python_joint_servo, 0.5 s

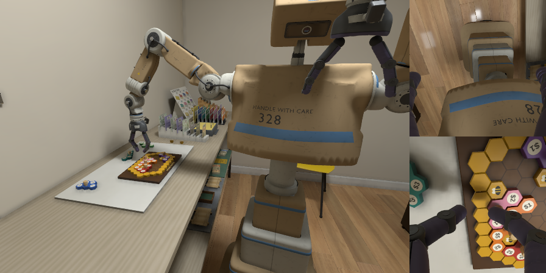R joints 11 131 -88 108 -12 23 -4, 31 -648 78, -1 1 -100, -1 100 1, 23, tips 0 -21 146, 0 19 146. L joints 169 2 -119 94 -55 76 -84, 271 85 411, 0 0 -100, 0 -100 0, 126, tips 0 75 146, 0 -74 147. Torso joints 469. Base. Camera 771 -41 455, -89 -33 -33, -35 94 0
right.servo_j([0.197, 2.280, -1.544, 1.883, -0.211, 0.402, -0.077])
right.gripper.move(0.023)
right.move_thumb(0.000, -0.021, 0.146)
right.move_index(0.000, 0.019, 0.146)
left.servo_j([2.958, 0.043, -2.082, 1.648, -0.959, 1.319, -1.467])
left.gripper.move(0.126)
left.move_thumb(0.000, 0.075, 0.146)
left.move_index(0.000, -0.074, 0.147)
torso.move(0.469)
base.move(0.000, 0.000, 0.000)

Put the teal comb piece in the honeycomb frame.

right.servo_j([0.242, 2.104, -1.680, 1.408, -0.157, 0.679, -0.150])
right.gripper.move(0.024)
left.servo_j([2.958, 0.046, -2.084, 1.650, -0.959, 1.319, -1.468])
